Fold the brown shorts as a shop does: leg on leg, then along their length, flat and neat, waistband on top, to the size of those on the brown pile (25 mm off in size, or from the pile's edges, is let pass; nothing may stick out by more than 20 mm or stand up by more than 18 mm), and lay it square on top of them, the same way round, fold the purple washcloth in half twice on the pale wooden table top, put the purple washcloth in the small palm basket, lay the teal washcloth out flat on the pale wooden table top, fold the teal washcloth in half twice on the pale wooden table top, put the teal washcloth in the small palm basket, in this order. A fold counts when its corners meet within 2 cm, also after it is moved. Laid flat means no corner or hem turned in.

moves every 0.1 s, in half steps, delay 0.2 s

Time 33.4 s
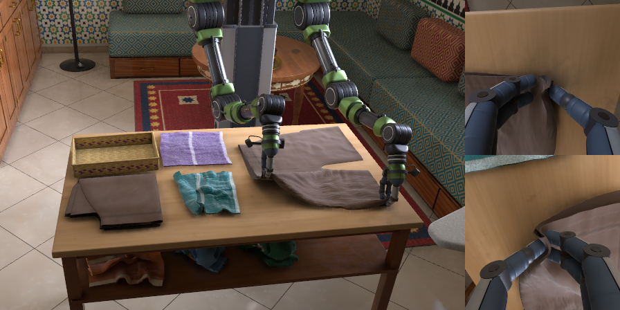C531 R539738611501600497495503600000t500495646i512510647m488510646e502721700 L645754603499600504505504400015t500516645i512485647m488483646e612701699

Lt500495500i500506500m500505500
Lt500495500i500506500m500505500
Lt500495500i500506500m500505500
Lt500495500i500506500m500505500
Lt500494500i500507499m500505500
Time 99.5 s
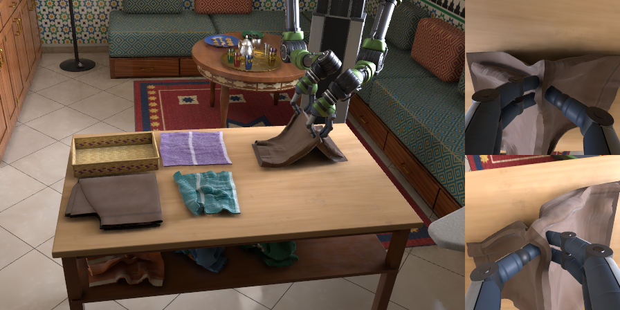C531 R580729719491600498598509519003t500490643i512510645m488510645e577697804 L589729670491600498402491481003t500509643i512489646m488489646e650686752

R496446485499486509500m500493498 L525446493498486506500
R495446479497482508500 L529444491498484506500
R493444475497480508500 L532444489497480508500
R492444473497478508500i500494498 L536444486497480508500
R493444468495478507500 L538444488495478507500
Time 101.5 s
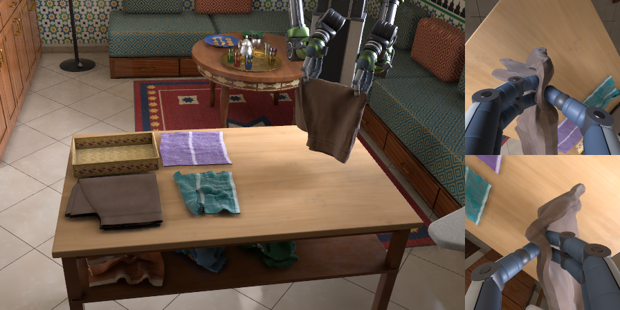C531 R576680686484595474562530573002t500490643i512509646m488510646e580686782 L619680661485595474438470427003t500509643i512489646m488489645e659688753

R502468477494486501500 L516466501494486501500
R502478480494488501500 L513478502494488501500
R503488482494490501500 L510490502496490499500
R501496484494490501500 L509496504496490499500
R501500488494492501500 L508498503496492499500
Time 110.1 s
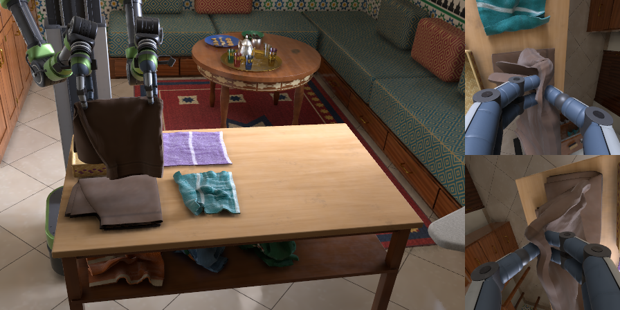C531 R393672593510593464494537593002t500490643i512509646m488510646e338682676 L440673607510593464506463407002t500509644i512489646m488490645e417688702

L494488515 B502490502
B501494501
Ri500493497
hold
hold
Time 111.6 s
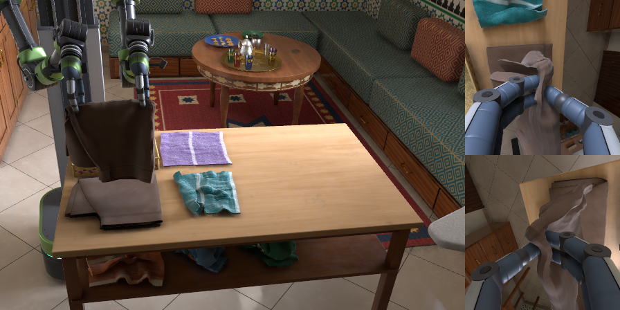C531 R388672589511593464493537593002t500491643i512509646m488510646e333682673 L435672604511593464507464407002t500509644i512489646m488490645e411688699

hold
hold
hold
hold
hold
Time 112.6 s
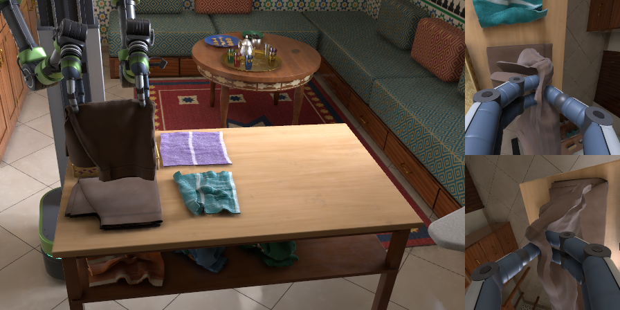C531 R388672589511593464493537593002t500491643i512509646m488510646e333682673 L435672604511593464507464407002t500509644i512489646m488490645e411688699

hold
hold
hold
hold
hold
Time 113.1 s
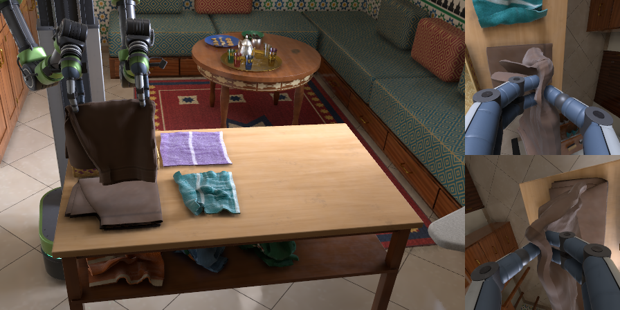C531 R388672589511593464493537593002t500491643i512509646m488510646e333682673 L435672604511593464507464407002t500509644i512489646m488490645e411688699

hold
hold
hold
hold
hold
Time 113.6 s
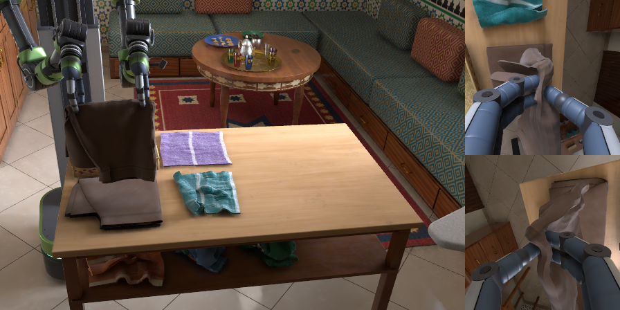C531 R388672589511593464493537593002t500491643i512509646m488510646e333682673 L435672604511593464507464407002t500509644i512489646m488490645e411688699

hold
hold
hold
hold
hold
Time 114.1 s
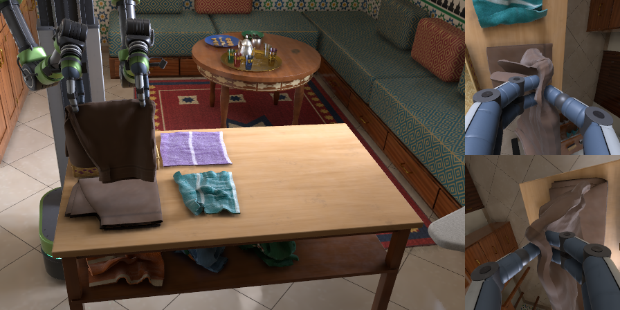C531 R388672589511593464493537593002t500491643i512509646m488510646e333682673 L435672604511593464507464407002t500509644i512489646m488490645e411688699

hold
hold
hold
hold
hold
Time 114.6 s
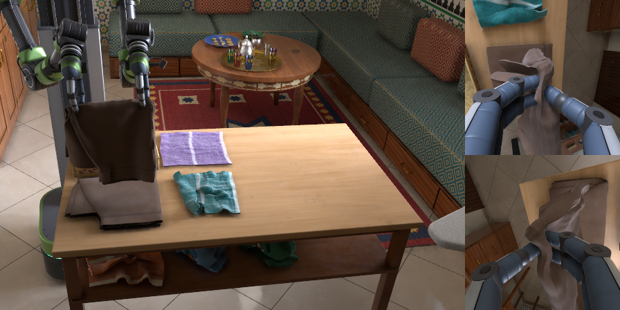C531 R388672589511593464493537593002t500491643i512509646m488510646e333682673 L435672604511593464507464407002t500509644i512489646m488490645e411688699

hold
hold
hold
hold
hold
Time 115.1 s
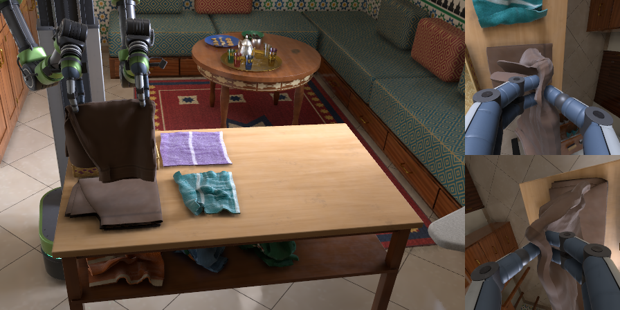C531 R388672589511593464493537593002t500491643i512509646m488510646e333682673 L435672604511593464507464407002t500509644i512489646m488490645e411688699

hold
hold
R498498499 L500498497
R500498493 L500498493498500499500
R503498485497500500500 L504498483
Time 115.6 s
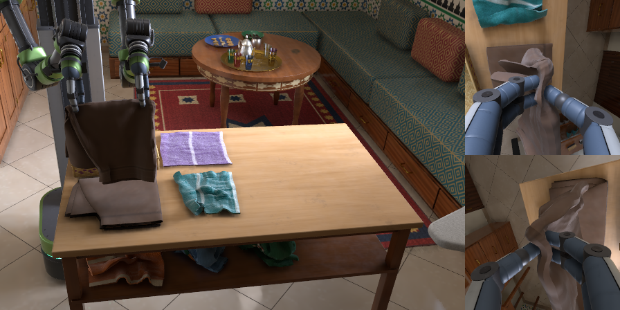C531 R388672589511593464493537593002t500491643i512509646m488510646e333682673 L435672604511593464507464407002t500509644i512489646m488490645e411688699

R508496479496500499500 L506498477496500499500
R510496472496500499500 L512498469
R511498466496500499500 L514498463494500501500
R513498458493500500500 L515498457493500500500
R514498452491500499500 L516496450491500499500
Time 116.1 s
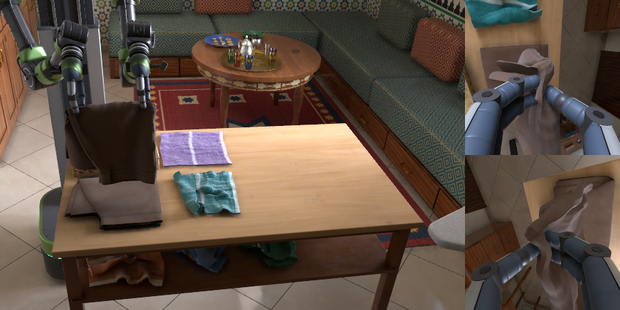C531 R389672586511592463493538592002t500491643i512509646m488510646e334681671 L436672600511592463507462408002t500509644i512489646m488490645e412687697

R517498448491500499500 L517496444491500499500
R517498444491500499500 L521496439491500499500
R520496441491500499500 L524498434491500499500
R522498437490500500500 L524498431490500500500
R522498434490500500500 L525498430490500500500
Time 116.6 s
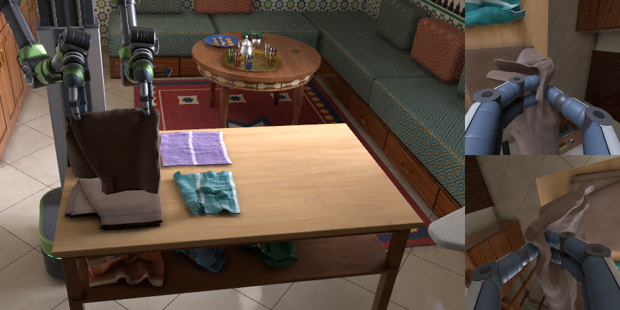C531 R393673575511590458493542590002t500490643i512509646m488510646e336677666 L440672589511590458507458410002t500509644i512489646m488490645e414683691

R523498433488500499500 L524496427488500499500
R521496432488500499500 L524496427488500499500
R523496433490500498500 L524498427488500499500
R523496433490500498500 L524498427488500499500
R522498434488500499500 L525496430490500498500
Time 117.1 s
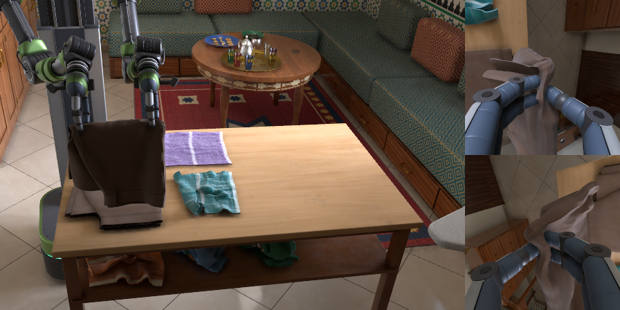C531 R399673558511587451493549587002t500490643i512509645m488510646e339669660 L447673570511587452507451413002t500509644i512489646m488490645e417676684

R519498438490500500500 L524496434490500498500
R519498442491500499500 L522496437490500500500
R518496447491500499500 L520496441490500500500
R516496450491500499500 L519496445491500499500
R515496454491498499500 L517496451491500499500
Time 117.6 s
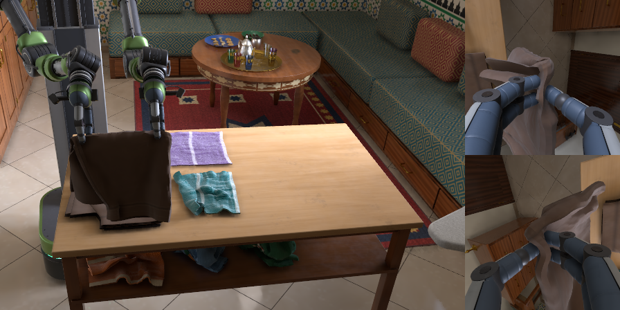C531 R404673543511583445494555583002t500490643i512509645m488510646e343659652 L453673553511583445506445417002t500509644i512489646m488490645e420667676

R513496460 L515496457
R509496467494500498500 L511496464494500498500
R507496473 L508496471496500499500
R503498482496500499500 L505498479496500499500
R501496488 L504496488
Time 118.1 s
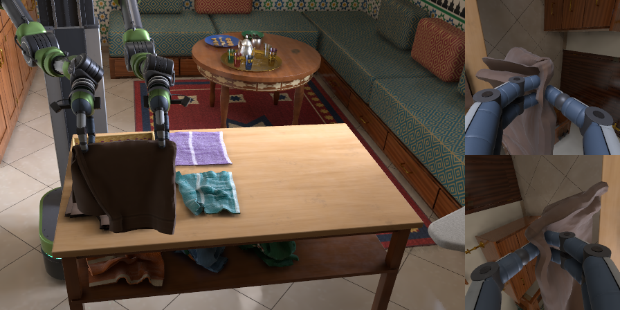C531 R409673532512580441494560580002t500490643i512509645m488510646e346647646 L458673541512580441506440420002t500509644i512489646m488490645e423658669

L501496496
hold
hold
hold
hold
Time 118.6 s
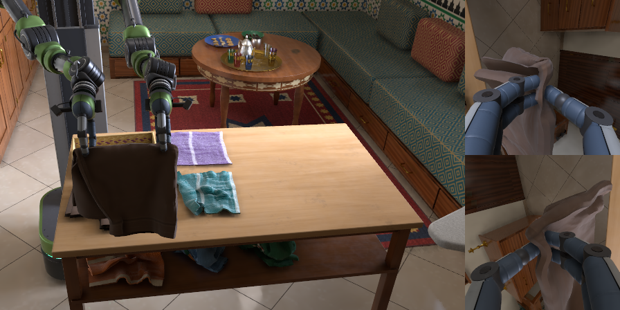C531 R410673528512579440494561579002t500490643i512509645m488510646e347641644 L459673538512579440506439421002t500509644i512489646m488490645e424654667

L496496502
R493494507 L496494502
R493492507 L495492504
hold
hold
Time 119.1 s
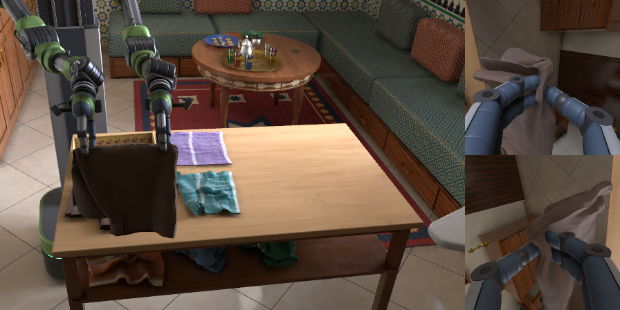C531 R410673528512579440494561579002t500490643i512509645m488510646e347642644 L459673538512579440506439421002t500509644i512489646m488490645e424654667

hold
hold
hold
R495500504 L498500503
R494510505e501504496 L498510503e501506496
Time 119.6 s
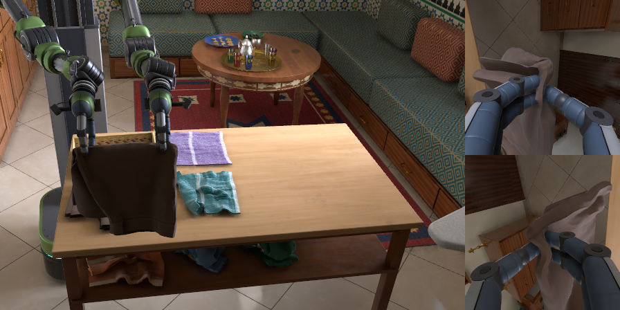C531 R410672529512579440494561579002t500490643i512509645m488510646e347642644 L459672538512579440506439421002t500509644i512489646m488490645e424654667

R494528505e501522496 L498528503e501522496
R494546505e501536496 L498546503e502538497
R495554504e501538496 L498554503e502544497
R496550502e501538496 L498552503e502542497
R495544504e502538497 L498544503e501542496
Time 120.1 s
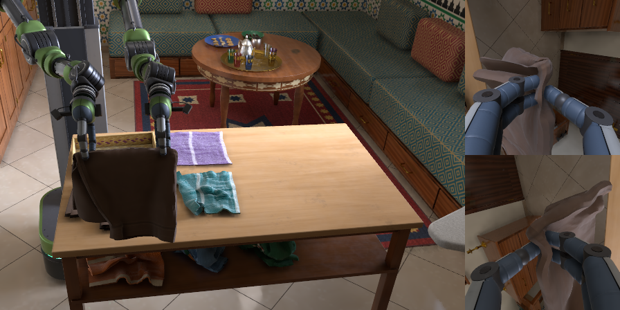C531 R409676529512579440494561579002t500490643i512509645m488510646e347647644 L459676538512579440506439421002t500509644i512489646m488490645e424658667

R494532505e502538497 L498530503e502538494
Re502522497 L498514503e503520492
hold
hold
hold
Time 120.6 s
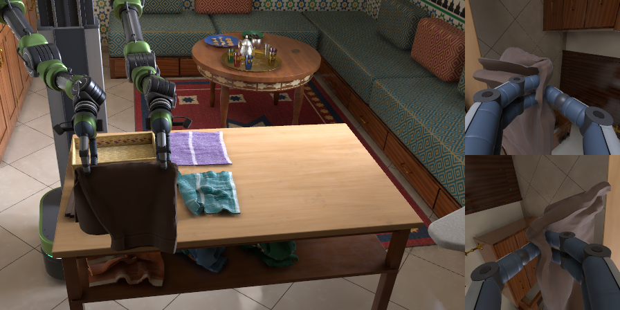C531 R409687529512579440494561579002t500490643i512509645m488510646e347657644 L459687538512579440506439421002t500509644i512489646m488490645e424669667

L497498505
R495498504
hold
hold
hold
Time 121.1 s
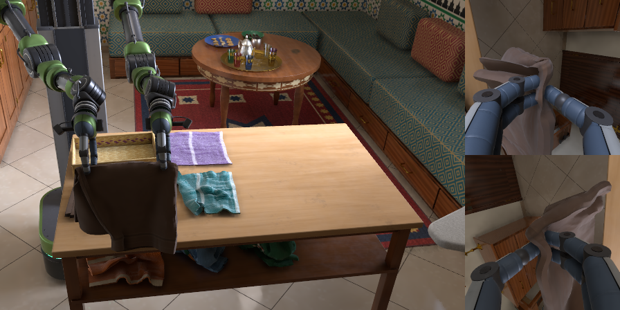C531 R409687529512579440494561579002t500490643i512509645m488510646e347657644 L459687538512579440506439421002t500509644i512489646m488490645e424669667

hold
hold
hold
hold
hold
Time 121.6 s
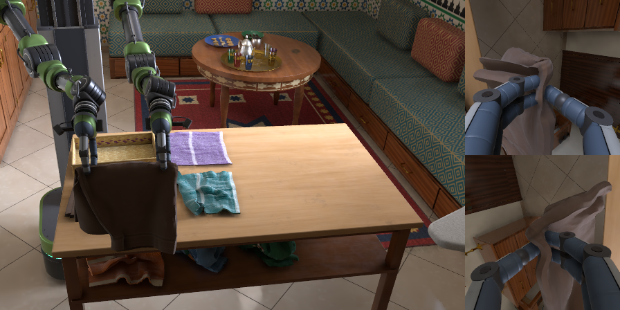C531 R409687529512579440494561579002t500490643i512509645m488510646e347657644 L459687538512579440506439421002t500509644i512489646m488490645e424669667

R494496501497500500500 L497496500497500500500
R494496498496500499500 L496496495496500499500
R495494494491500499500 L496494488491500499500
R494494491490500498500 L495494482490500498500
R492492487487500498500 L496494478487500498500
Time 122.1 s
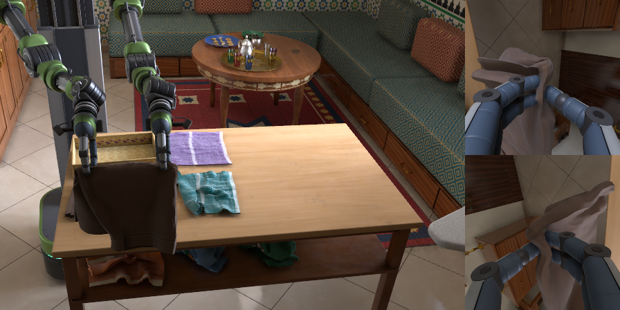C531 R409687528512578439494562578002t500490643i512509645m488510646e347657644 L459687537512578438506438422002t500509644i512489646m488490645e424669667

R491494484485500497500 L496492475485500497500
R493492483482500497500 L495490472483500496500
R491494484483500496500 L495492472483500496500
R493492485485500497500 L494492477485500497500
R494494488487500498500 L495492482487500498500
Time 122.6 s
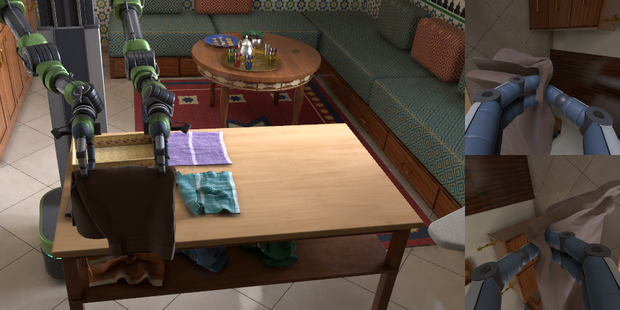C531 R409686523513571430495571571002t500490643i512509645m488510646e347656643 L458686530513571431504430429002t500509644i512489646m488490645e423666665

R495492494490500498500 L496494488490500498500
R493494500493500500500 L496492495
R493494503496500499500 L494494501496500499500
hold
hold
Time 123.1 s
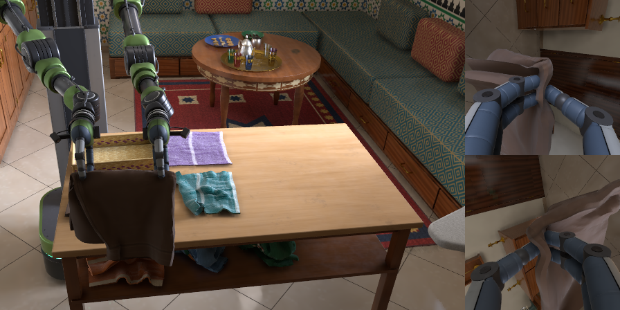C531 R409686520514564425496576565002t500490643i512509645m488510646e347651642 L459686525514565425503424435002t500509644i512489646m488490645e424659662

L496492509
hold
hold
hold
hold
hold
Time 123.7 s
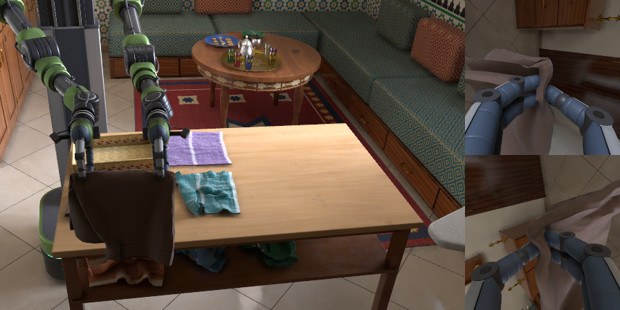C531 R409686519514564425496576564002t500490643i512509645m488510646e348649641 L459686525514564425503424436002t500509644i512489646m488490645e424659662

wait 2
R491498509e498508499 L494496508
R491504509e497516500 L494504508e498510499
R493518507e498526499 L496516509e498520499
R494530508e500532497 L496530509e498534499
R494544508e501534496 L497542508e500540497
R494554508e502530494 L497552508e500542497
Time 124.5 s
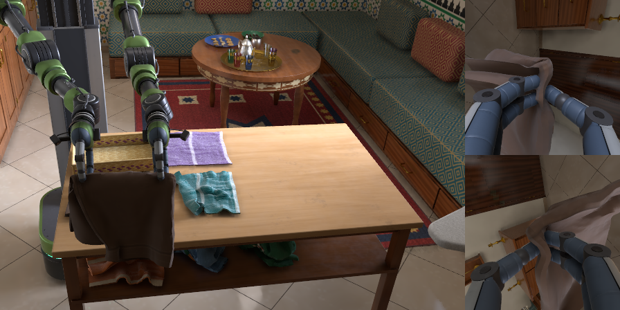C531 R409688519514564425496576564002t500490643i512509645m488510646e347652641 L458688525514564425503424436002t500509644i512489646m488490645e424661662

R493554507e502530494 L497552508e500544497
R493548507e501536496 L496548509e500546497
R493542507e500540497 L494544508e498546499
R494542508e500544497 L494542508e498546499
R494544508e500546497 L494544508e498548499
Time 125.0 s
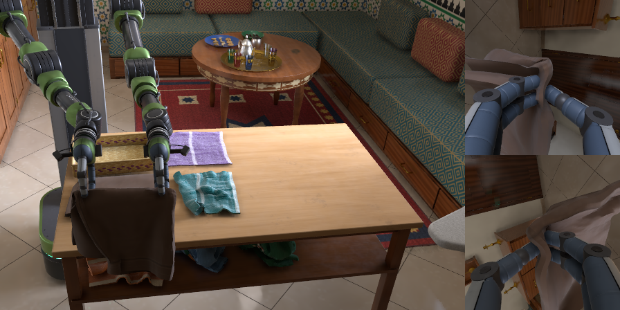C531 R409700519514564425496576564002t500490643i512509645m488510646e348661641 L459700525514564425503424436002t500509644i512489646m488490645e424671662

R494546508e498550499 L496544509e498550499
R493546507e498548499 L496546509e500548500
R493544507e498548499 L496542509e500546500
R493544507e498544499 L496542509e498546499
R494542508e498546499 L497540508e498546499
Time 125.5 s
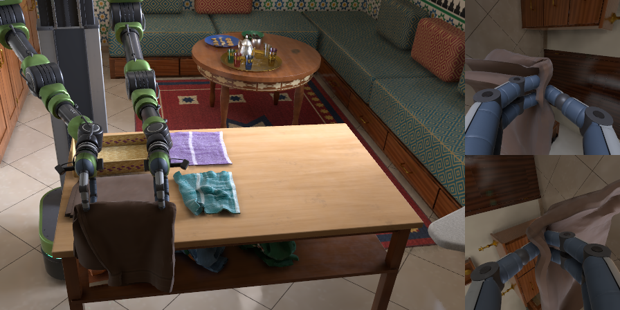C531 R409712519514564425496576564002t500490643i512509645m488510646e348672641 L458713525514564425503424436002t500509644i512489646m488490645e424682662

R494546508e500546497 L497544508e500548497
R494546508e498552499 L497544508e498550499
R493548507e498552499 L496546509e498550499
R493544507e498550499 L494544508e498548499
R493542507e498548499 L494542508e498546499
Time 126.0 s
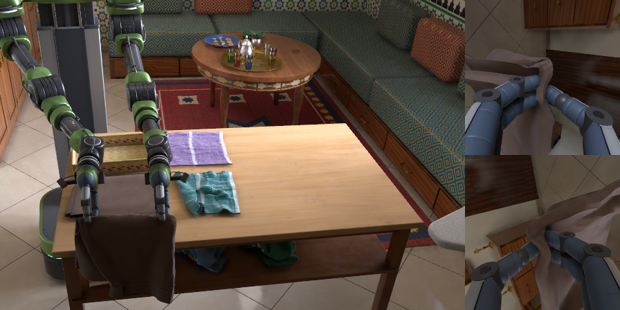C531 R409724519514564425496576564002t500490643i512509645m488510646e348683641 L459724525514564425503424436002t500509644i512489646m488490645e424694661

R493536507e497554500 L495536507e498546499
R494528508e496560502 L497526508e500546500
R495516507e497542500 L497514508e500532500
Re498518499 Le500514500
hold
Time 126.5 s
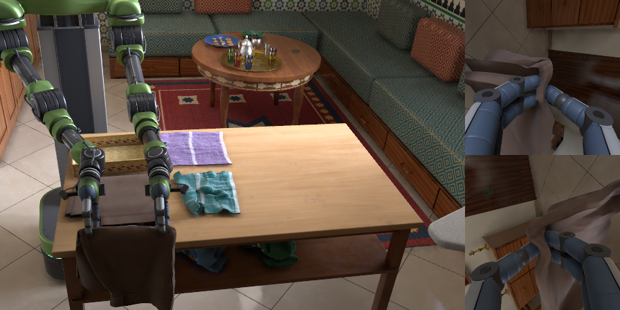C531 R409733519514564425496576564002t500490643i512509645m488510646e347696641 L458733525514564425503424436002t500509644i512489646m488490645e424705662

hold
hold
hold
hold
hold
hold
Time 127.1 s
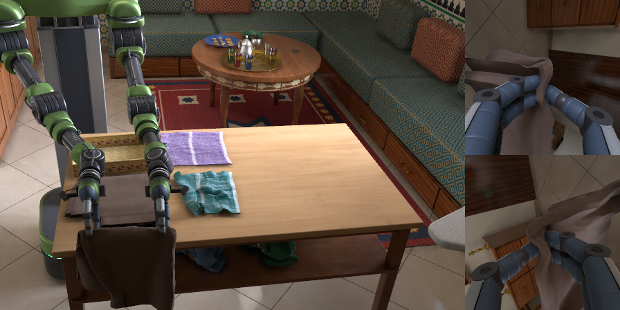C531 R409734519514564425496577564002t500490643i512509645m488510646e347698641 L459734525514564425503424436002t500509644i512489646m488490645e424707662

hold
hold
hold
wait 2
B495499500
B484498500
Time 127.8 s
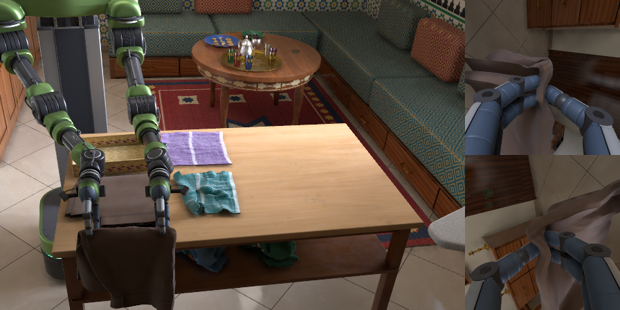C531 R409734519514564425496576564002t500490643i512509645m488510646e347698641 L459734525514564425503424436002t500509644i512489646m488490645e424707662

B468496499
B455495499
B447494499
R490488515 B445493499
R491498509 L495496511 B448493499
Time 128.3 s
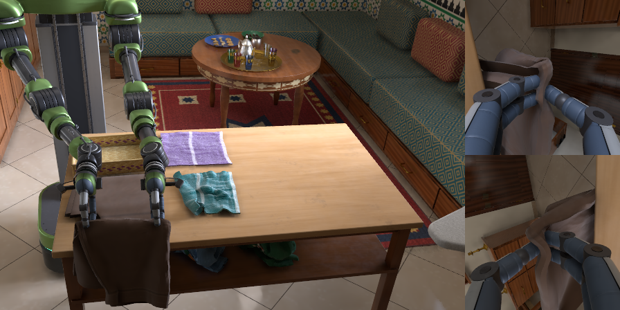C531 R403734533514564425496576564002t500490643i512509645m488510646e342699653 L452734538514564425503424436002t500509644i512489646m488490645e419707673

B457495499
B471497499
L500502500 B486498500
hold
hold
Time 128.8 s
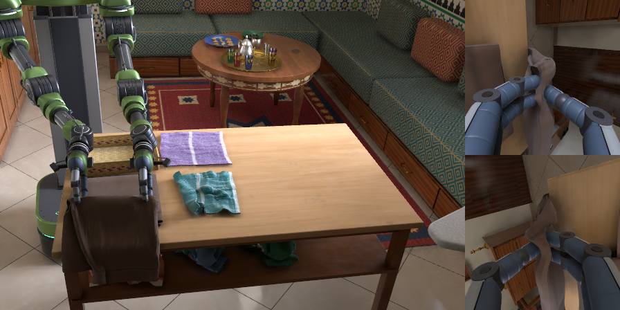C531 R391733556514564424497577564002t500490643i512509645m488510646e331699676 L441733561513564424503423436002t500509644i512489646m488490645e408707696

hold
hold
hold
hold
hold
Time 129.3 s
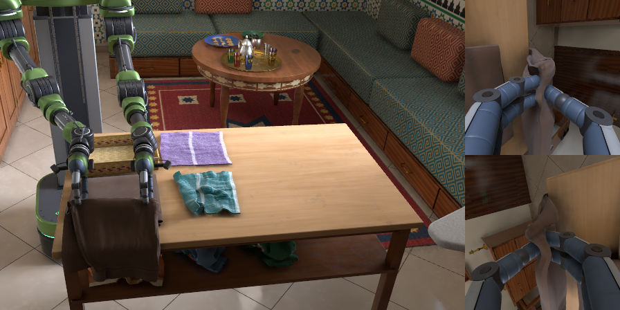C531 R392734554514564424497577564002t500490643i512509645m488510646e331699677 L442734559513564425503424436002t500509644i512489646m488490645e408707696

hold
hold
hold
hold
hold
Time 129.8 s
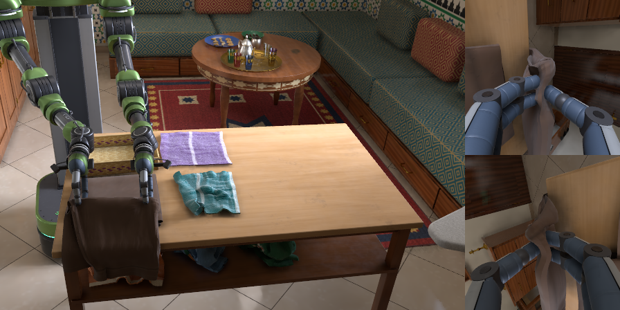C531 R392734555514564424497576564002t500490643i512509645m488510646e331699677 L442734560513564425503424436002t500509644i512489646m488490645e408707697

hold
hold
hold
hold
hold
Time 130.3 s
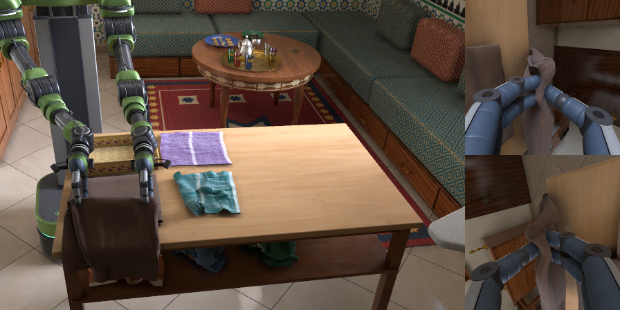C531 R392734555514564424497577564002t500490643i512509645m488510646e331699677 L442734560513564425503424436002t500509644i512489646m488490645e408707697

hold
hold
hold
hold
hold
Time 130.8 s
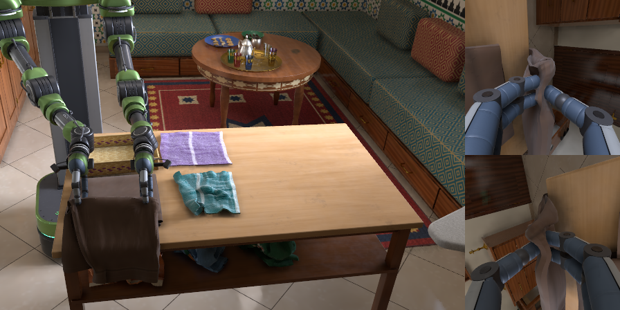C531 R392734555514564424497577564002t500490643i512509645m488510646e331699677 L442734560513564425503424436002t500509644i512489646m488490645e408707697

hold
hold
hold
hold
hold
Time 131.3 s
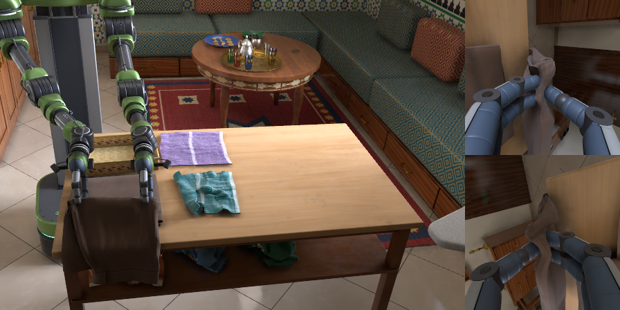C531 R392734555514564424497577564002t500490643i512509645m488510646e331699677 L442734560513564425503424436002t500509644i512489646m488490645e408707697

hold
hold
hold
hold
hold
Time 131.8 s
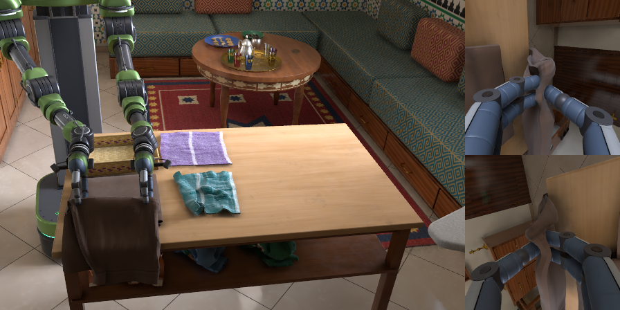C531 R392734555514564424497577564002t500490643i512509645m488510646e331699677 L442734560513564425503424436002t500509644i512489646m488490645e408707697

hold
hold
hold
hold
B495501500
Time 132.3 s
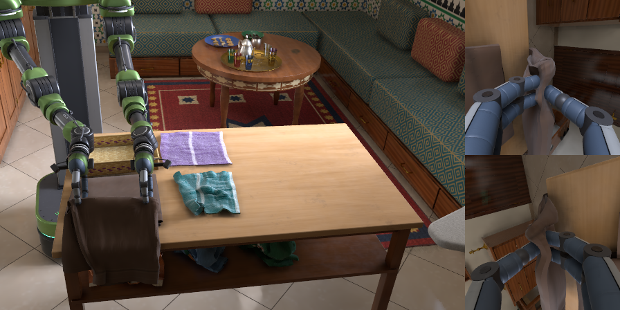C531 R392734555514564424497577564002t500490643i512509645m488510646e331699677 L442734560513564425503424436002t500509644i512489646m488490645e408707697

B483502500
B467505500
B455506500
B450507499
B453507499
